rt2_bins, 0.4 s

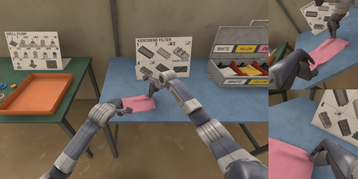R 650 -107 24, -17 21 -96, 99 1 -17, 0, tips 15 38 125, 17 52 126, 6 45 63, -10 43 56, -22 42 51. L 505 69 46, 14 -20 -97, -99 0 -14, 9, tips 15 -30 124, 15 -64 125, 6 -44 74, -10 -40 66, -21 -39 59. Base. Head 0 45. Camera 115 -1 616, 70 0 -71, 0 -100 0

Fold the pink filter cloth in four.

0 128 128 128 128 128 128 255 128 128 128 128 128 128 128 128 128 128 128 128 128 128 128 139 160 154 128 147 128 230 128 128 128 128 128 128 128 128 128 128 128 128 128 128 128 128 128 128 128 128
